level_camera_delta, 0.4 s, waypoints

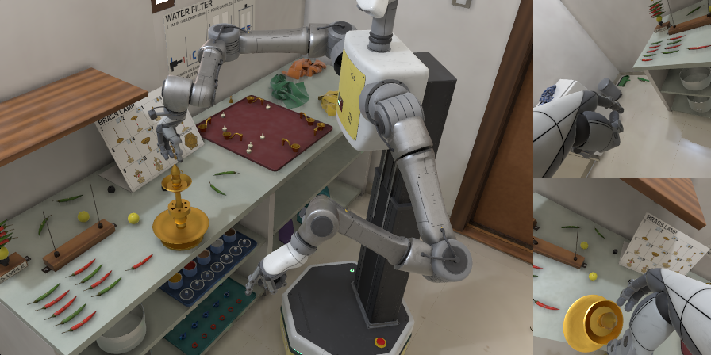R -262 858 1249, 21 94 -27, -57 34 74, 53, tips 13 16 134, 26 85 135, 7 85 135, -11 43 71. L 47 958 822, 5 100 -2, 94 -4 33, 0, tips 27 -85 102, 31 -119 131, 6 -43 70, -11 -41 64. Base. Camera 1189, 1 60 80, 100 -2 0

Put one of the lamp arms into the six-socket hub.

R533502649508509500499t500500500i500500500m500499500r500500500 L500499500t500501501i500501500m501500499r500500501 B500500500
